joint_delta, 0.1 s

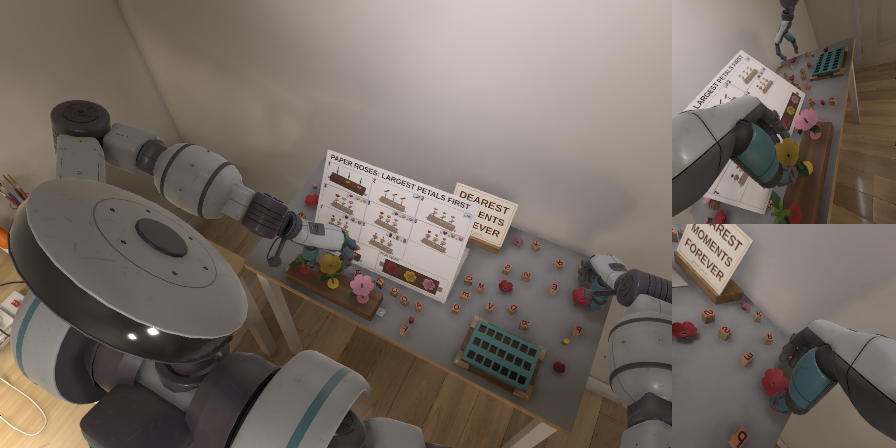R joints 63 66 -55 80 83 -43 -13, 746 -548 58, -1 0 -100, 95 31 -1, 61, tips 21 18 154, 34 99 155, 9 99 154. L joints 106 54 -111 138 40 -48 52, 477 51 148, 2 -1 -100, -65 76 -2, 50, tips 22 -23 154, 34 -94 155, 9 -94 155. Torso joints 509. Base. Camera -5 -331 1200, 46 33 -82, 49 -87 -8

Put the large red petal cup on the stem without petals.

R496499499500494507502501t500500500i500500500m500500500 L500500500500500500500499t500499500i500500500m500501500 B500500500
